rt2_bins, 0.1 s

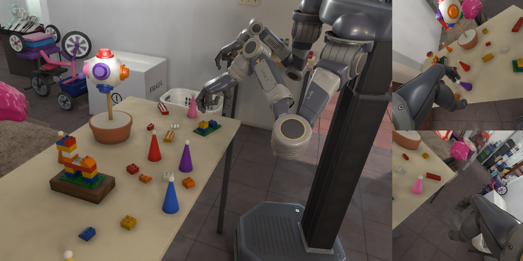R 375 -389 954, 0 0 -100, 98 -18 0, 57, tips 15 11 124, 24 82 125, 7 82 125, -10 40 66, -22 39 59. L 431 149 975, -1 0 -100, -100 0 1, 55, tips 15 -12 124, 24 -82 125, 6 -82 125, -10 -40 66, -22 -39 60. Base. Camera 452 1104 1422, 3 -87 -49, -100 -7 5

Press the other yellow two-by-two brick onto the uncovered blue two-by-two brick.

0 128 128 128 128 128 128 106 128 128 128 128 128 128 128 128 128 128 128 128 128 128 128 128 128 128 128 128 128 108 128 128 128 128 128 128 128 128 128 128 128 128 128 128 128 129 132 126
